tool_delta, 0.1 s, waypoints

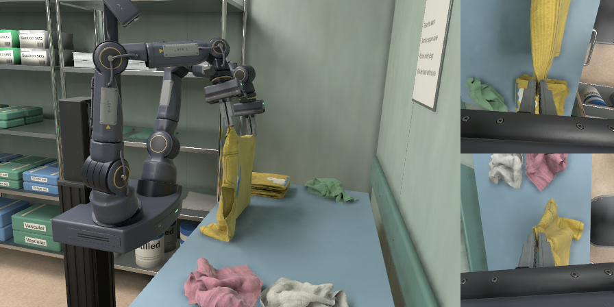R 4 185 1140, 21 93 -32, -93 28 23, 4. L 95 272 1450, 18 98 -5, -94 19 27, 5. Base. Camera 1409, 1 24 97, 100 -3 0

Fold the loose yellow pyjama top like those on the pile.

R492481535506500500497 L500477534499501500502 B501500501
